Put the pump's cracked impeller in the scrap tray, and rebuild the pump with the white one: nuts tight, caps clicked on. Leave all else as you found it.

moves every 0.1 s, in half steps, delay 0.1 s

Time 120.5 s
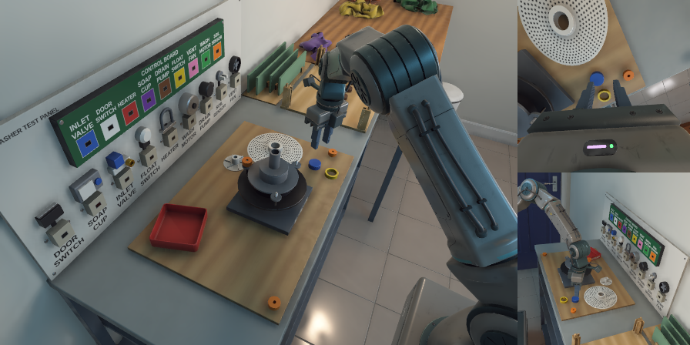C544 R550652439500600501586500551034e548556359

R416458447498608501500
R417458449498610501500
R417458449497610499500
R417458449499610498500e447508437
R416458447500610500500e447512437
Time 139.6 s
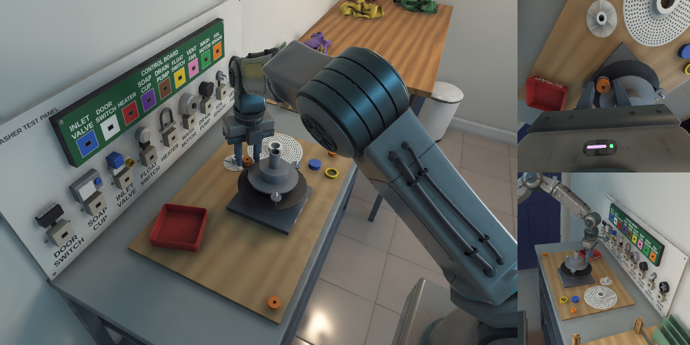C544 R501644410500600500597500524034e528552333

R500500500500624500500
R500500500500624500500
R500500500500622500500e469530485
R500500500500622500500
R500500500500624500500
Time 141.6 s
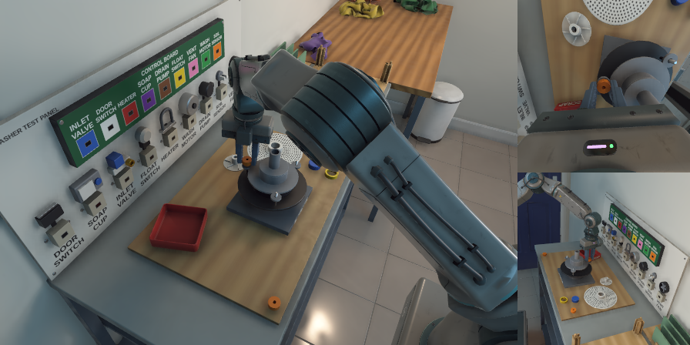C544 R500644410500600500599500490025e524555330

R500500500500376500500e528480518
R500500500500376500500
R500500500500376500500
R500500500500378500500
R500500500500378500500e528486518
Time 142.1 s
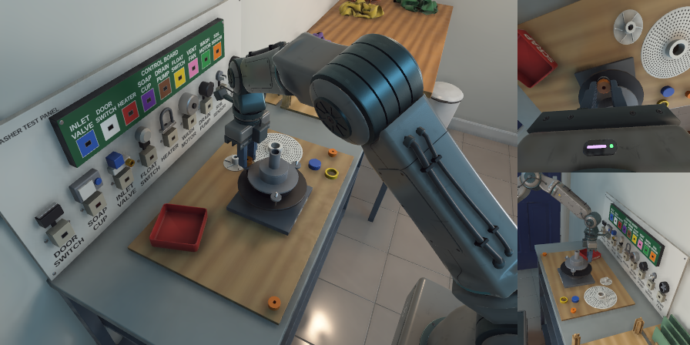C544 R500644410500600500552500586025e532550336

R500500500500376500500
R500498500500376500500
R500498500500376500500
R500496500501376502500e525490517
R500496500501378502500
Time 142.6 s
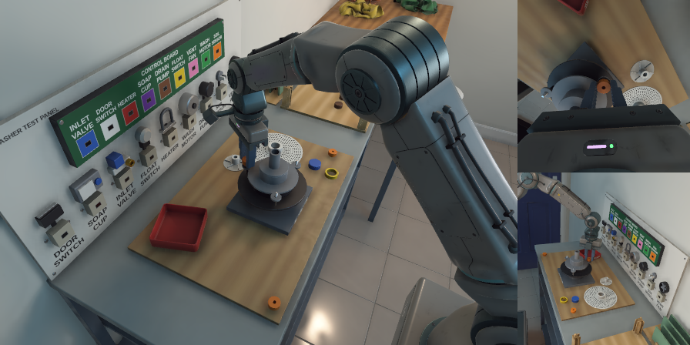C544 R500644410500600500445500584025e540546341

R500494500500378500500
R500494500500392500500
R500494500501436502500
hold
R500500500500498500500
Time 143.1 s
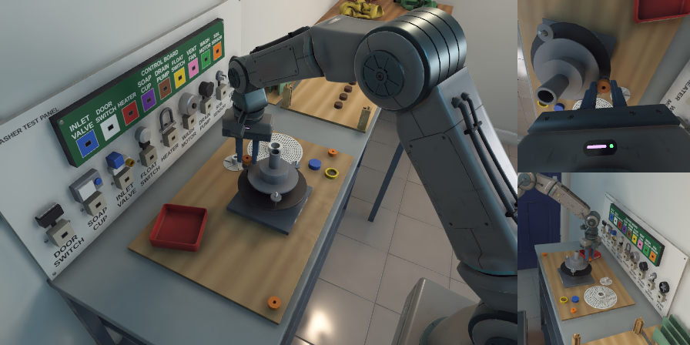C544 R500643410500600500401500515025e546545346

R500500500
R502496499500506500500
R502480499500526500500
R505464504500546500500
R520464516500556500500
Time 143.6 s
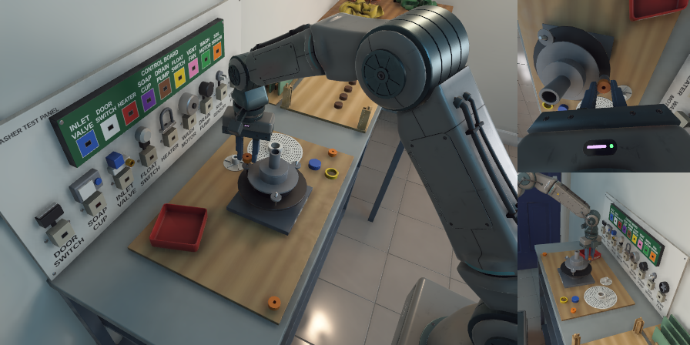C544 R501640410500600500404500527025e546544345

R538480533500556500500
R561504553500554500500
R576524565500554500500e506518532
R581540569500556500500e503526538
R580546567500556500500e507532543
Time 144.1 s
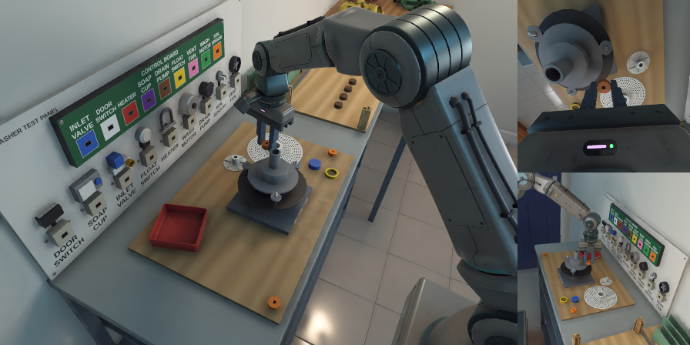C544 R515640421500600500429500570025e548544347

R580548567500554500500e509536547
R580548567500554500500
R579548566500556500500
R579548566500556500500
R577548567500554500500
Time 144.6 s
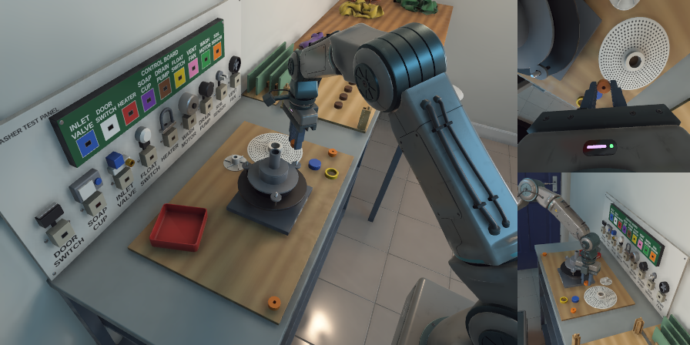C544 R535653439500600500473500596025e551554360

R575550564502554499500
R564554554502554499500
R547554539501548502500
R526542521501528502500
R507526507
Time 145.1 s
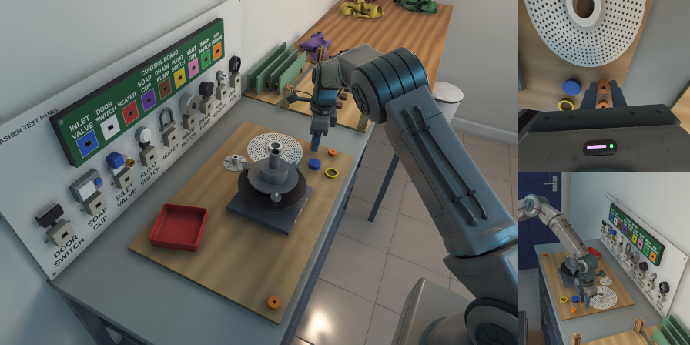C544 R552666453500600500519500598025e555568373

hold
hold
hold
R499502498500500500510
hold
hold
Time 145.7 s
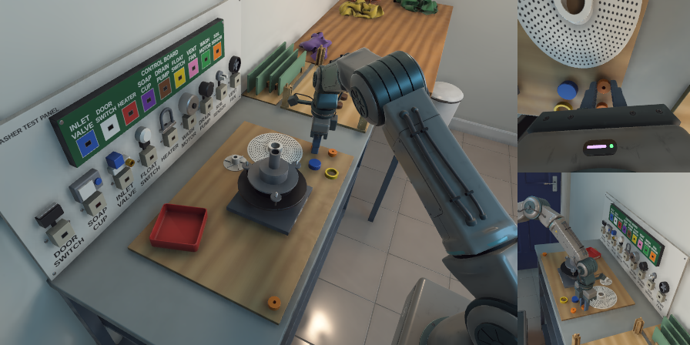C544 R552668453500600501520500598030e556570374

hold
R500492500
R500476500
R497458495500502500500e493480485
R485442477500506500500
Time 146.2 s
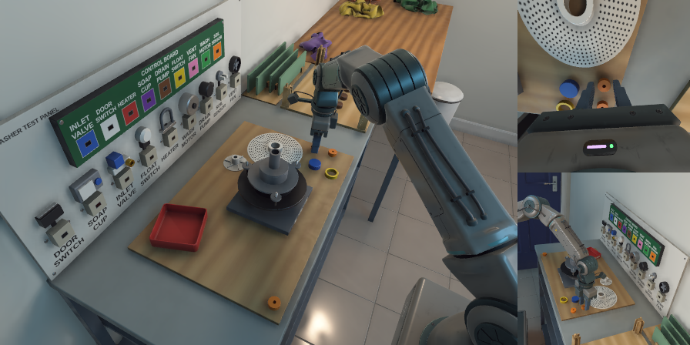C544 R552665453500600500520500598035e556569373

R469432453499508498503
R456428436499510498500
R450432427500510500500
R448436424500510500500
R447436422500510500500
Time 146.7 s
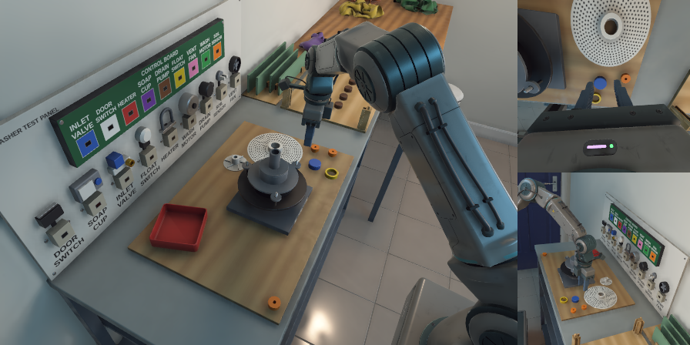C544 R542648438500600501528499596038e551555360

R447434422498510501500
R447434422497510499503e488452427
R448436424499510498500e490456426
R446440421500510500500e495458427
R445448419498510501500
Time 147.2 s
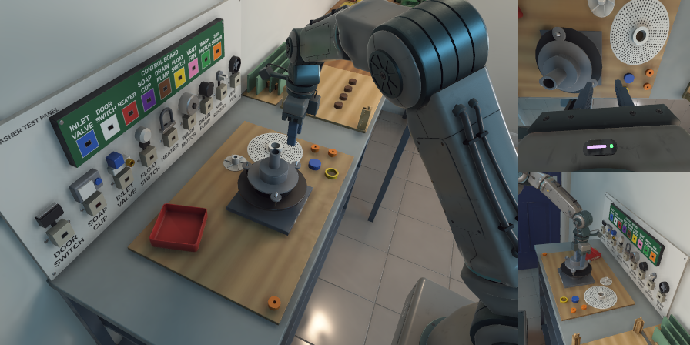C544 R528631418500600501537499593041e547540340

R446462421498510501500
R455488434499510498500
R469514453499508498500
R484540479
R495554496
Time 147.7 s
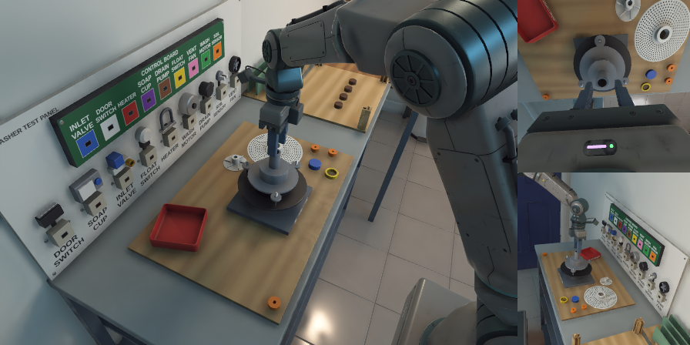C544 R517627401500600500544499590041e547534326

R500554500
R500542500
R500522500
hold
hold
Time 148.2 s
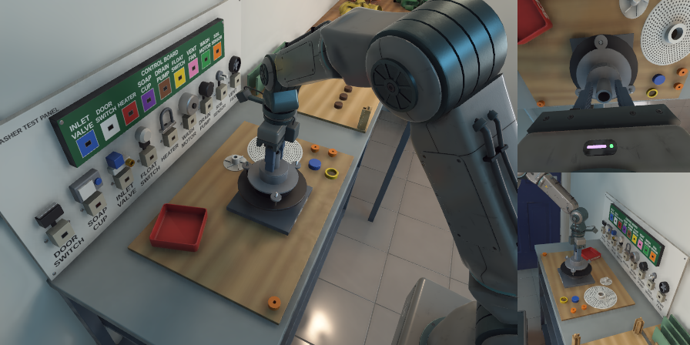C544 R516637401500600500544500590041e544537329

R500500500500502500460
R500500500
R500500500500500500500
hold
hold
R500490500
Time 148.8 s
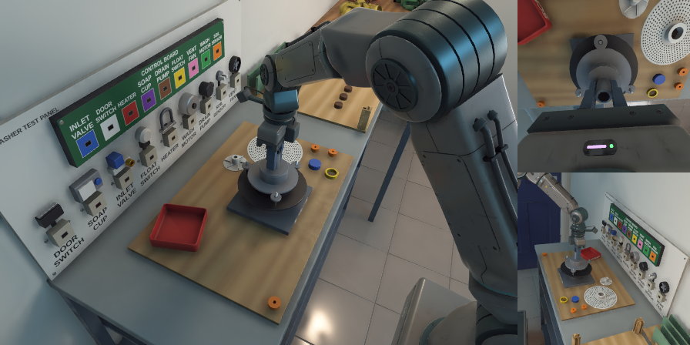C544 R516637401500600500545500589025e544537329

R500476500
R500464500
R502460499
R496462486
R488466467
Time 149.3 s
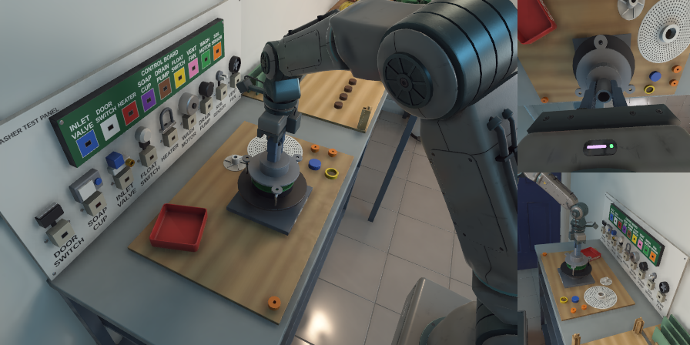C544 R516630401500600500545500589025e546535327

R478480440e509480456
R470494417e510478446
R466504403e513478444
R464506401e516480447
R466510403e513484454
